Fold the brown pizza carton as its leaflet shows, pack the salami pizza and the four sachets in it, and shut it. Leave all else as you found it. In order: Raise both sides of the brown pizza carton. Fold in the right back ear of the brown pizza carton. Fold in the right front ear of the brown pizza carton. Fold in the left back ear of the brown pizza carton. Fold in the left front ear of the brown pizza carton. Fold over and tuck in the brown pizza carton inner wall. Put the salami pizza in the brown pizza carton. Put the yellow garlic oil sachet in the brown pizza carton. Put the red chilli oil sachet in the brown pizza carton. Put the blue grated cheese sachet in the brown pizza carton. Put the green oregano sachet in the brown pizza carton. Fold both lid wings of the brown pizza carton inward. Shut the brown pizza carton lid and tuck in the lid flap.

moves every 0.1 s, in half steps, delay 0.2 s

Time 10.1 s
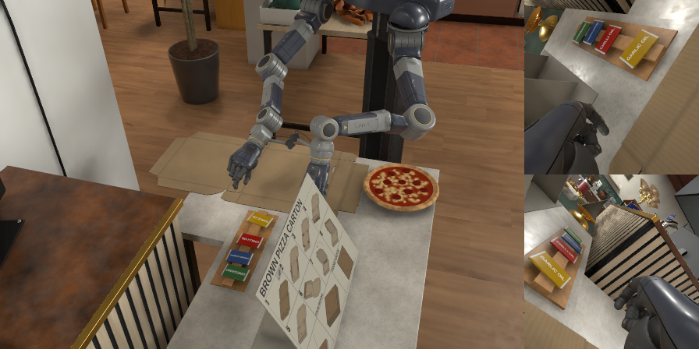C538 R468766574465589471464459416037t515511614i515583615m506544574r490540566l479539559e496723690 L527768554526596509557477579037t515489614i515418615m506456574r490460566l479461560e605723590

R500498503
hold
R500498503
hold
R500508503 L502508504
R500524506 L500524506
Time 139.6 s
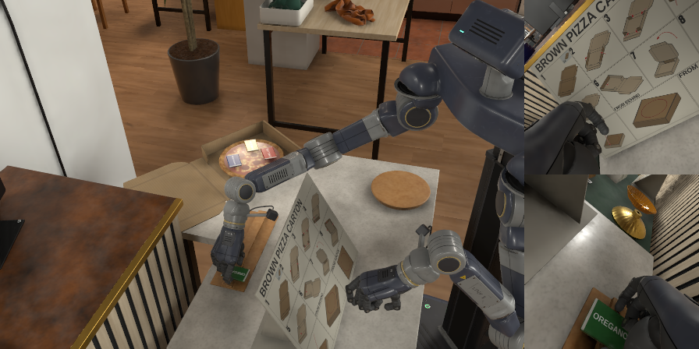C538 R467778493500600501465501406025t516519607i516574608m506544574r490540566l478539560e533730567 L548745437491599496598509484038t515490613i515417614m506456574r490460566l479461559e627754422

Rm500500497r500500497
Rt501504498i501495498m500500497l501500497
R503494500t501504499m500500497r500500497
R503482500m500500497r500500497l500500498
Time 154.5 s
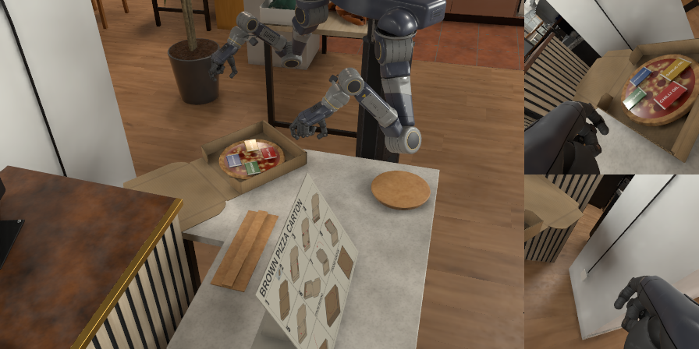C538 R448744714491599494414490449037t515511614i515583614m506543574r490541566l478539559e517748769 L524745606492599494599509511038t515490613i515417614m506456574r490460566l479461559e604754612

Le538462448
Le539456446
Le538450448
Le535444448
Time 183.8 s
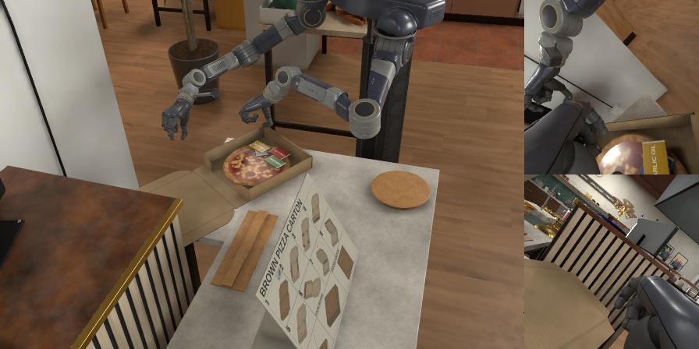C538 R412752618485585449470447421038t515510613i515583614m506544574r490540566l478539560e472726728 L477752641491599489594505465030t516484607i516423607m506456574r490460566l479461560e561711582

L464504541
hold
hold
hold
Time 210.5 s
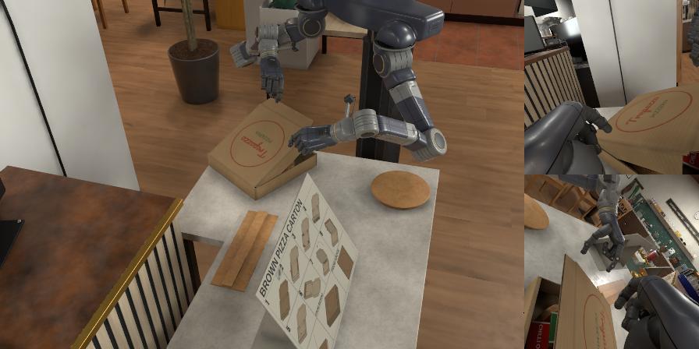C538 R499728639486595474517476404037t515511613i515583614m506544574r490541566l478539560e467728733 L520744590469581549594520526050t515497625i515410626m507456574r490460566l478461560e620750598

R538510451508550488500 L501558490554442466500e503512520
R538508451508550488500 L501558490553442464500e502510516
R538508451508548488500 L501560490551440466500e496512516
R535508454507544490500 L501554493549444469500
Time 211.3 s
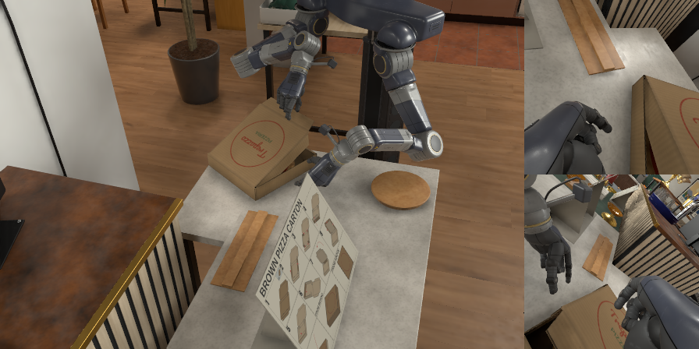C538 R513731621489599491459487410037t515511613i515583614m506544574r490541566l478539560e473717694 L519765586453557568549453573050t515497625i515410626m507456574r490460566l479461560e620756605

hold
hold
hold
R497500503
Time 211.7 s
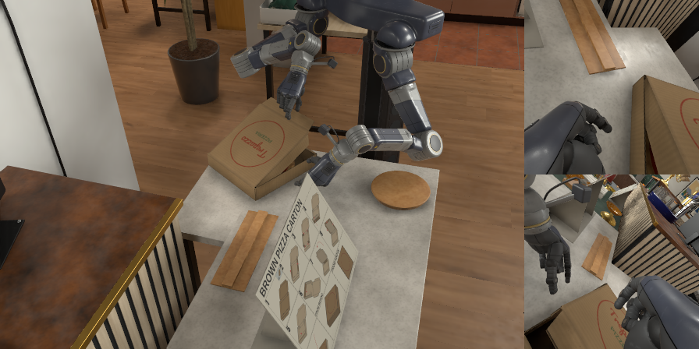C538 R513731621489599491458487410037t515511613i515583614m506544574r490541566l478539560e473717694 L519765586453557568549453573050t515497625i515410626m507456574r490460566l479461560e620756606

hold
hold
R500500503
hold
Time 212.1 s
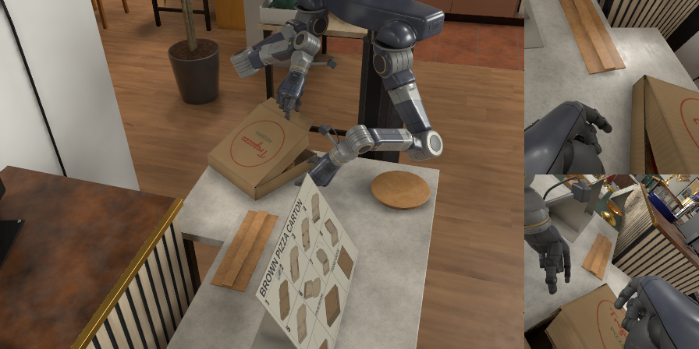C538 R512732621489599491458487410037t515511613i515583614m506544574r490541566l478539560e473717694 L519764586453557568550453573050t515497625i515410626m507456574r490460566l479461560e620756606

hold
R503508506 L489514514
R506516508 L477526525
R507520510 L474524531
R506518508 L475514529
R504512507 L478506529
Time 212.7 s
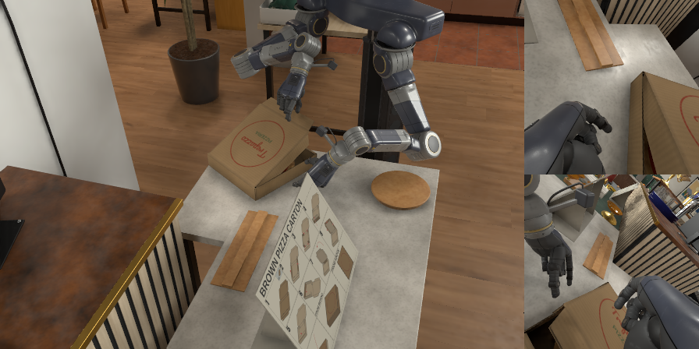C538 R513734622489599491459487410037t515511613i515583614m506544574r490541566l478539560e473719695 L516768589454557568550453573050t515497625i515410626m507456574r490460566l479461560e617759608

L480504528e490502499
L488508519
R501500501 L496514507
R506512505
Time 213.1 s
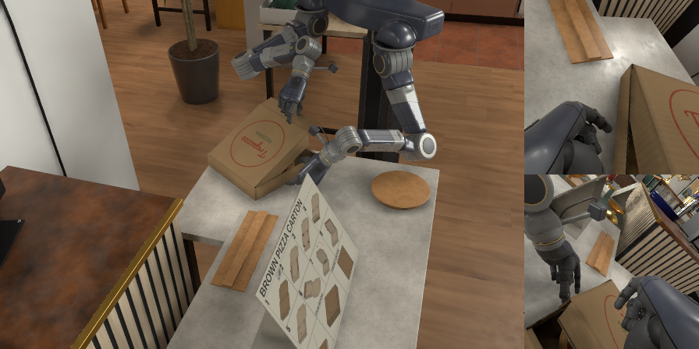C538 R514736623489599491458487410037t515511613i515583614m506544574r490541566l478539560e473721696 L511770595454557568550453573050t515497625i515410626m507456574r490460566l479461560e616760609

R509524508 L501502501
R509530511
R509530511 L500500503500500500500t498498500
R510532510t499499501
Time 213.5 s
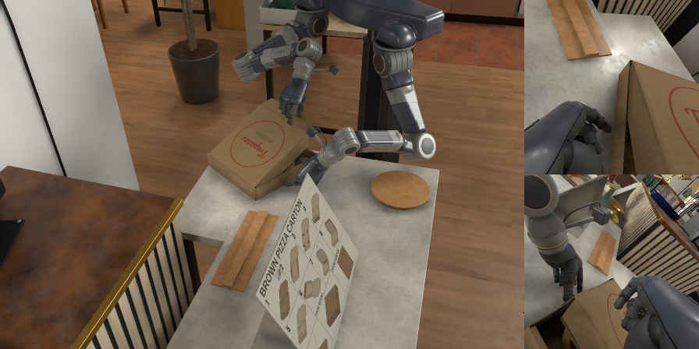C538 R515740624489599491459487410037t515511613i515583614m506544574r490541566l478539560e474723697 L511772595453557568549453573051t516498625i515410626m507456574r490460566l479461560e616760610

R510530510
R509528508 Lt498498500
R504528507497500503500t500497501e499512513 Lt498498500
R502530504e496510516
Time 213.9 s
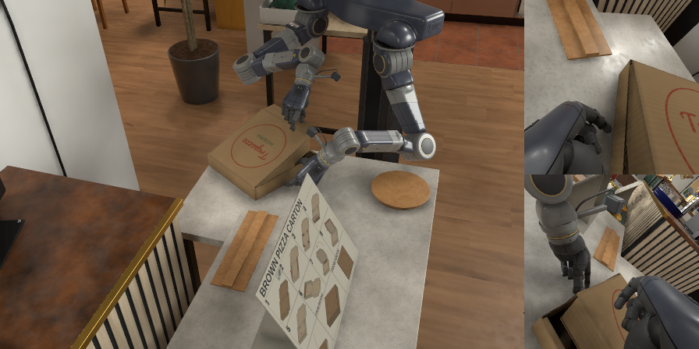C538 R517746625489599491458487410035t515513613i515583614m506544574r490541566l478539560e475727699 L511772595454557568549453573050t515498624i515410626m507456574r490460566l479461560e615760610

R496532499496500504500t501496501
R490530493492500509500t501496501
R486526492489500512500t500496502
R483520489488500513500
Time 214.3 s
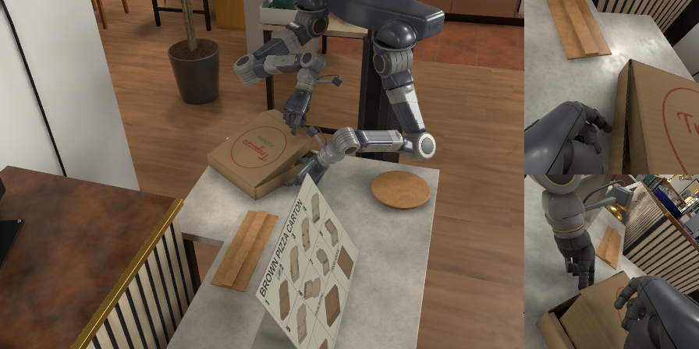C538 R517751625487598488459484410037t515511612i515583614m506544574r490541566l478539560e475729701 L511772596453557568549453573049t514497625i515410626m507456574r490460566l479461560e615760610

R481516488488500516500
R480512486490500513500t499499501 Lt499499499
R480506486493500507500t498501500
R484502491t498502500
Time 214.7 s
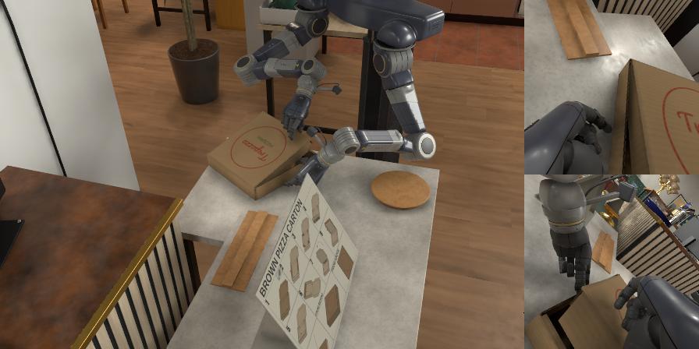C538 R513754623477596481461473412041t516507614i515583614m506544574r490541566l478539560e474730703 L511772595453557568549453573049t515497625i515410626m507456574r490460566l479461560e615760610

R494500497t497503500 L501500501t498500500
R506496505503500497500t497504499 Lt497502500
R513490512507500490500 L501498501
R516486515508500488500t498504499e498492493 L507492496t496502500
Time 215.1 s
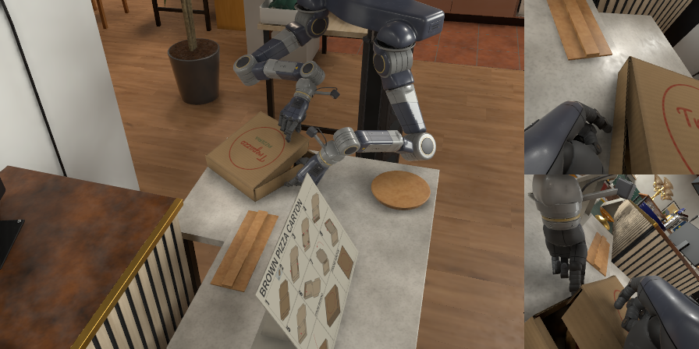C538 R512755621476595480461472412040t516508614i515583614m506544574r490541566l478539560e474730703 L511772595453557568549453573047t517495624i515410626m507456574r490460566l479461560e615760610

R516486515510500490500 L512484490t496502500
R510490510 L520476475t496502500
Ri500498501 L522470465497502497500
R500500503t500501500 L495462462493510490500t501500500
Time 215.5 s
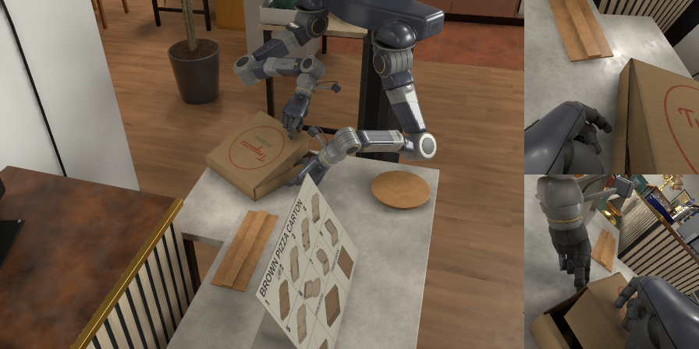C538 R515752624484598486459481411037t514512613i515584614m506544574r490541566l478539560e474729701 L513770593453557568549453573049t514497624i515410626m507456574r490460566l479461560e617759608

Rt501501499i500499500 L458452466490518485500
R499500501501500499500t501501500 L431442471485524481500t502499500e424406379
Rt501500500 L416440476481528479500e402394391
R500500503t501500500 L410448484482528478500t501500500e383398420
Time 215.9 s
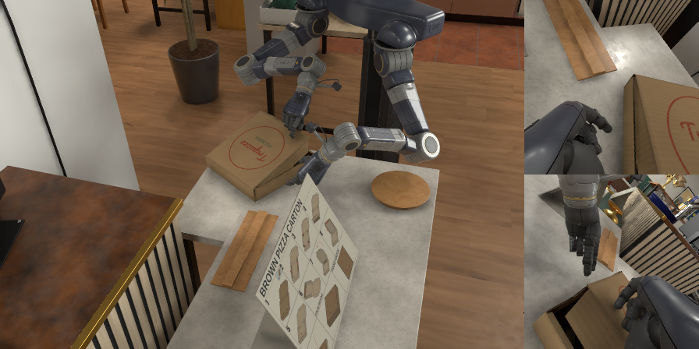C538 R515752624484598486460481411036t514512613i515583614m506544574r490541566l478539560e474729701 L509761585465564568552453571049t514497624i515410626m507456574r490460566l479461560e608744587

Rt501500500 L407460497485528478500e375408451
Rt501500500 L404478511487530479500e369418479
L402494523489530479500e366430503
L406508530492528482500e369442522
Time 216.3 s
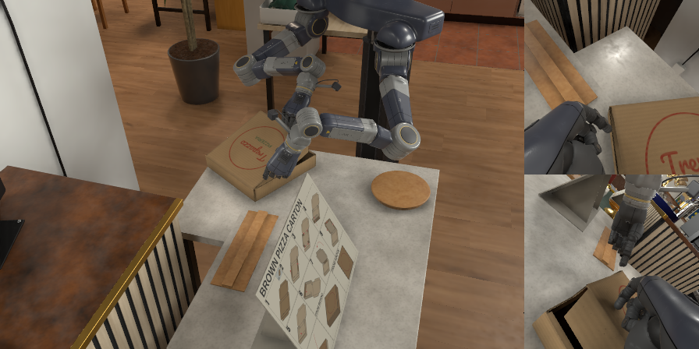C538 R515752624484598487459482410036t515512613i515582614m506544574r490541566l478539560e474729701 L490752582492576565559451564049t515497624i515410626m507456574r490460566l479461560e581723575

L419520531494524483500
Rt501499501 L453542521495514490500
L485556513496506496500
L502542504
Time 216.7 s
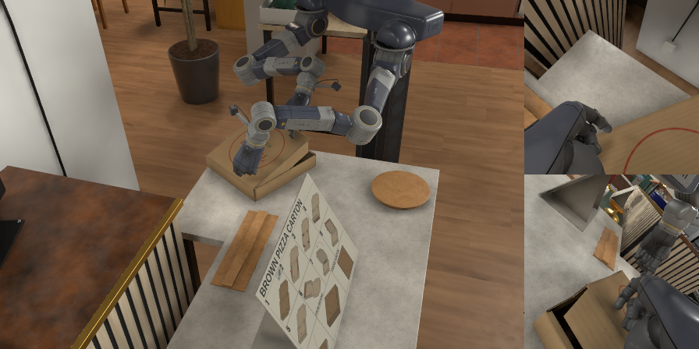C538 R515752624484598487459482411037t515511613i515582614m506544574r490541566l478539560e474729701 L472754587516578560564445554049t515497624i515410626m507456574r490460566l479461560e557715581

hold
hold
Rt499501500
hold
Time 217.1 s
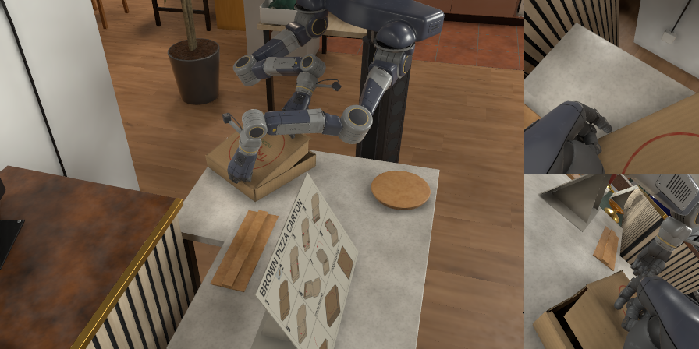C538 R515752624484598487459482410038t516510614i515582614m506544574r490541566l478539560e474729701 L471761588517579559564446554049t515497624i515410626m507456574r490460566l479461560e557717582

L506506503500498500500
L510510501
R494506497499498501500 L509508503500498500500
R488510492 L506504503
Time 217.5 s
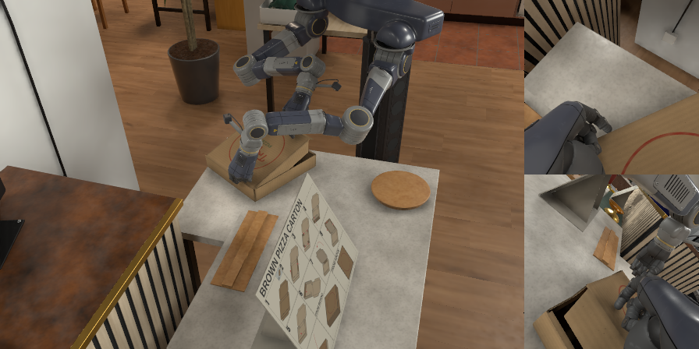C538 R515752624484598487459482410037t515511614i515582614m506544574r490541566l478539560e474729701 L472763588517579559564446554049t515497624i515409626m507456574r490460566l479461560e558718582

R486512489499498501500t499501499
R486512489497498503500i500501500 Li499502499
R486512489496500504500t498502499
R487512490493500507500t498503499
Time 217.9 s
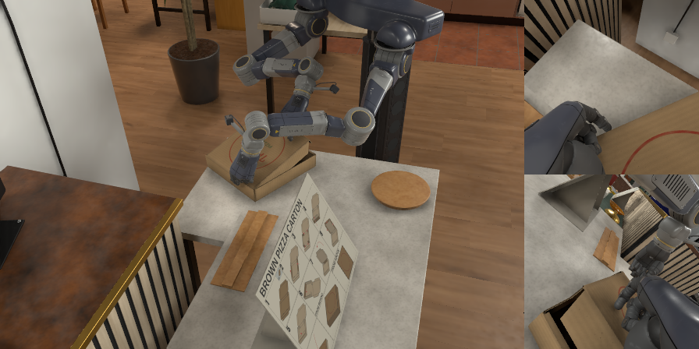C538 R513754622484598486461480410039t516509614i515582614m506544574r490541566l478539560e474730703 L472763588516579559564446555050t515497624i515408625m507456574r490460566l479461560e559719582

R493518496490500510500
R499526501488500513500 Li500504501
R503530503488500513500t497503499e503512511
R503528503489500512500
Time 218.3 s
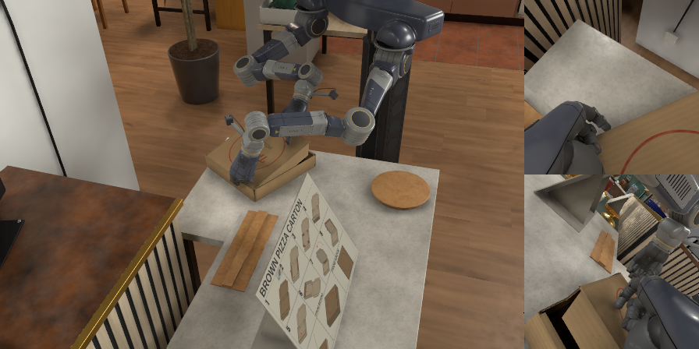C538 R512758621477595480463472412039t516510613i515583614m506544574r490541566l478539560e474732705 L472763588516579559564446555050t515497624i515407624m507456574r490460566l479461560e559719582

R500524503492500509500t498503500 Li500505501
R502520504t498503500
R512508511497500503500i500499501 Li500505501
R515496522501500499500t498503500
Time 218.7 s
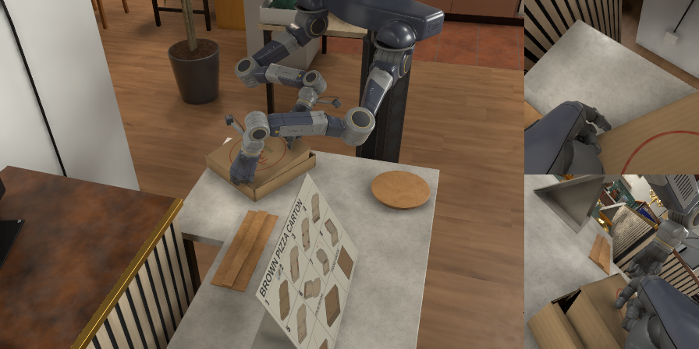C538 R512763622472593475464465413038t515510613i515584614m506544574r490541566l478539560e475735707 L472763588516579559564446555050t515497624i515408625m507456574r490460566l479461560e559719582

R490486531516500483500 Li499505500
R457476537532500466500t501499500i501497500e470476546 L502496504
R443478529531500464500t502498500e470472549 L497480500
R445486514524500468500i500500499e480480539 L493462496
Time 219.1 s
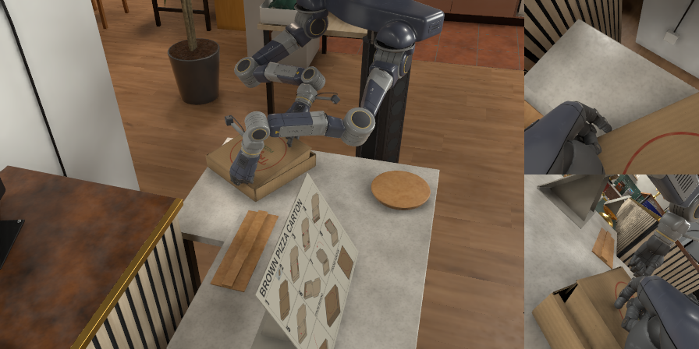C538 R510761628483598486460480410035t513513613i515583615m506544574r490541566l478539560e473733712 L473763588516579559563446555048t515497624i514411625m507456574r490460566l479461560e559719582

R460504498514500483500 L496448496
R474522489 L500442500i501498500
R488532492t498501500 L506440503499502501500i501497500
R494532497500500500500 L514444505496506504500i501497500e510474487
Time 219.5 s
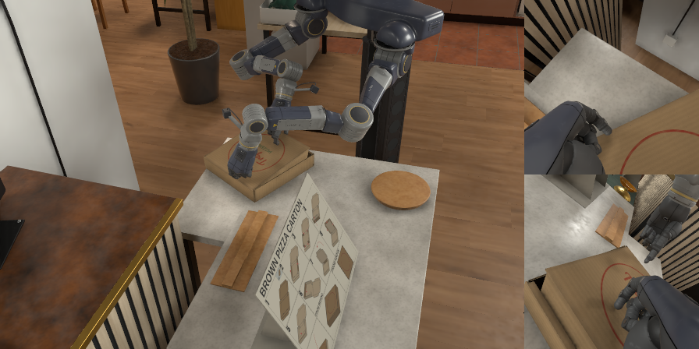C538 R502762629498600498459497409038t517510613i515583614m506544574r490541566l478539560e470731717 L471753587516579559563446555047t515497624i514413625m507456574r490460566l479461560e557713581

R497528500t497501500 L527452506489512509500i500498500
R500524500t497502500i500501501 L538462506483518512500
R500514500 L550474508481524515500
R499508501t497502500 L557482510478528518500
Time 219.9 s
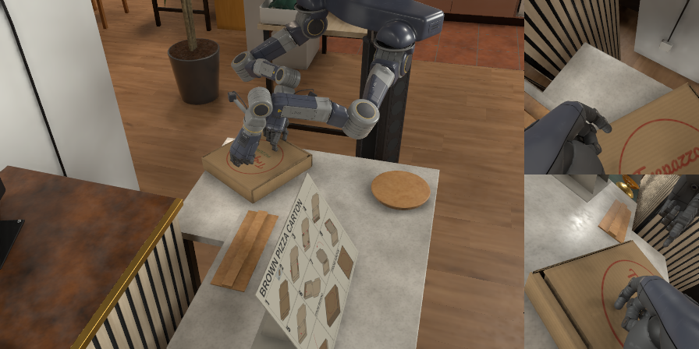C538 R501766628498600497459497409038t516510613i515582613m506544574r490541566l478539560e471734719 L477743588516584551571454553049t515497624i515410625m507456574r490460566l479461560e563710577

R499484504 L558484508474530519500
R493454513500500503500t497502500i500501502e486474498 L560484509474530519500
R483438536499498504500i500500501e480470525 L560482512475530521500
R472442562497496506500t501500500i500499500e483476556 L563480512477530519500
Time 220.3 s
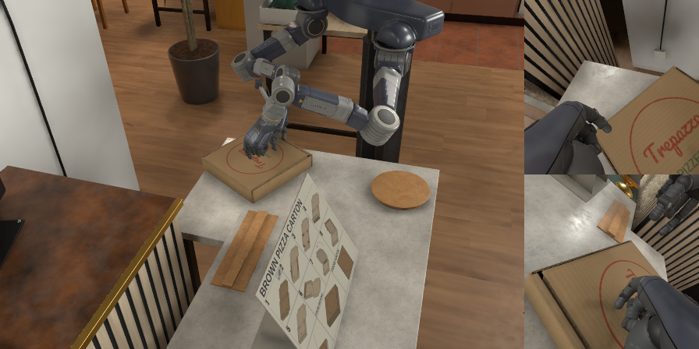C538 R500762629498600498459497409037t513511613i515583615m506544574r490541566l478539560e470732719 L489740589512594531587475543049t515497624i515410625m507456574r490460566l479461560e578714573

R464448579497496506500e487482584 L561482514475530518500
R459448585496496507500e493482595 L561484514474530519500
R457450586496496507500t501499500e503486602 L561486511474530519500
R457452586497496506500e513488603 L563484509475530518500
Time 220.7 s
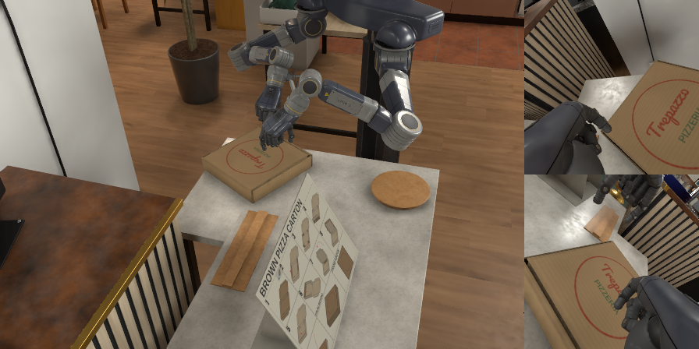C538 R492750645493600495462493408037t514511613i515583615m506544574r490541566l478539560e467727735 L502736590502600510597496525049t515497624i515410625m507456574r490460566l479461560e594719572

R459450585497496506500e522488603 L563484509477530519500
R456450585497496506500e531490604 L557486510477528519500
R456452585497496506500e543492601 L536492506485516510500
R461454579497496506500
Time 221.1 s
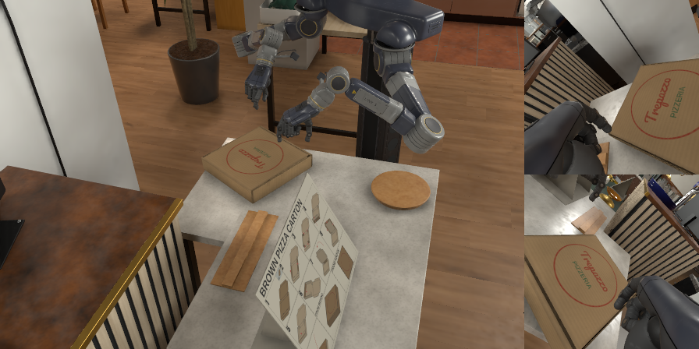C538 R482739663489599492465488407037t515511613i515583615m506544574r490541566l478539560e472725759 L515733591487599492599513502049t515497624i515410625m507456574r490460566l479461560e611725576

R476472549
R492492517 L500500500
R499500501500500500500
hold
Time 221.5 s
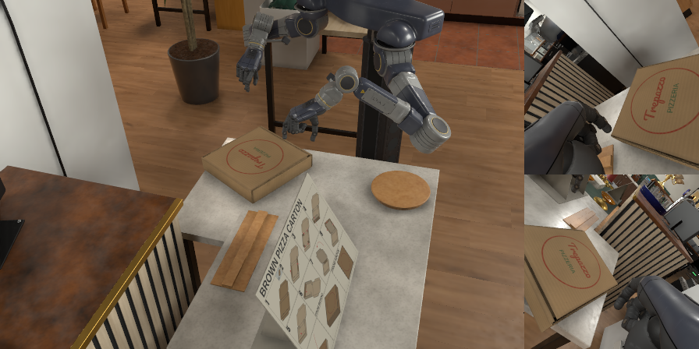C538 R477733674486599490467486407037t515511613i515583615m506544574r490541566l478539560e479725770 L516733592486599490599514499049t515497624i515410625m507456574r490460566l479461560e613725577

hold
hold
hold
hold
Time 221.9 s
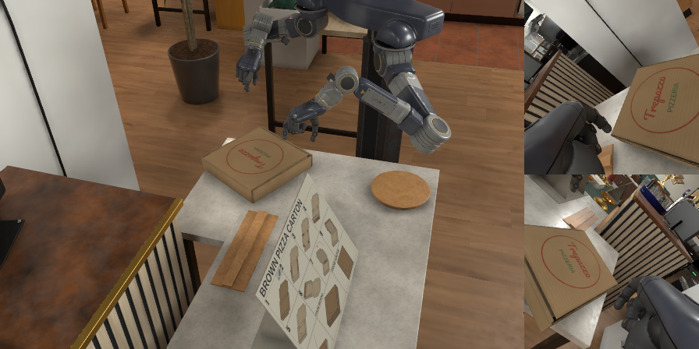C538 R477733674486599490467486407037t515511613i515583615m506544574r490541566l478539560e479725771 L516733591486599490599514500049t515497624i515410625m507456574r490460566l479461560e613725577

hold
hold
hold
hold
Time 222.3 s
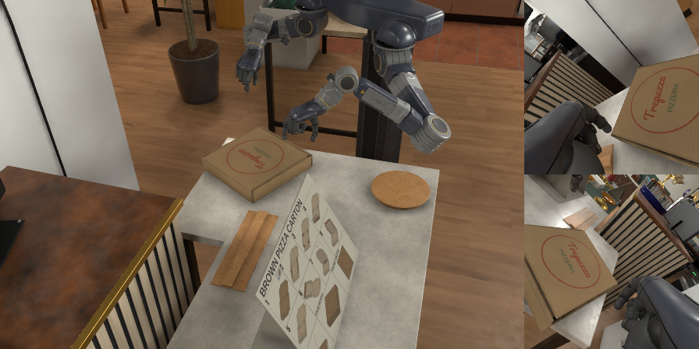C538 R477733674486599490467486407037t515511613i515583615m506544574r490541566l478539560e479725771 L516733591486599490599514500049t515497624i515410625m507456574r490460566l479461560e613725577

hold
hold
hold
hold
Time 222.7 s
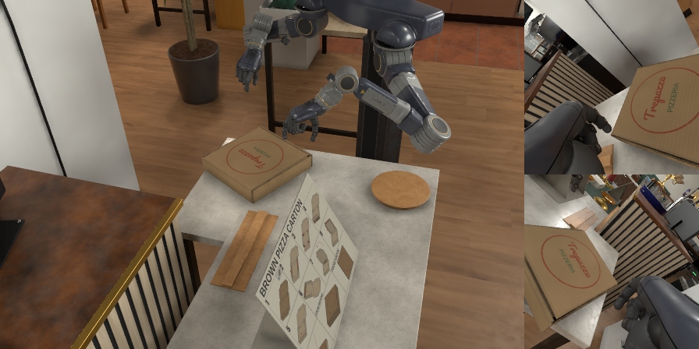C538 R477733674486599490467486407037t515511613i515583615m506544574r490541566l478539560e479725771 L516733591486599490599514500049t515497624i515410625m507456574r490460566l479461560e613725577

done
